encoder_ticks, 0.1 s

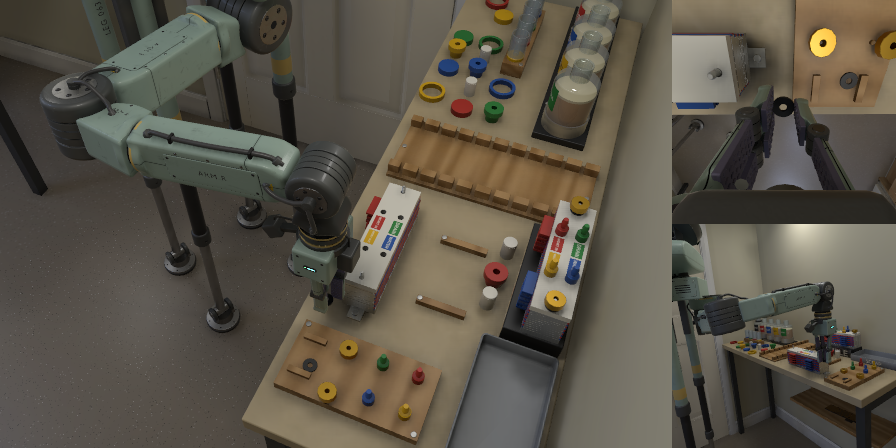R joints 79 96 -82 108 98 -95 4, 659 -199 85, 1 -1 -100, 44 -90 1, 19. Torso joints 592. Base. Camera 1058 -512 889, -48 40 -78, 65 76 -1
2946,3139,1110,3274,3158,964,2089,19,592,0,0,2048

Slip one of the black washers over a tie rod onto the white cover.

2939,3166,1153,3330,3209,942,2162,0,592,0,0,2048
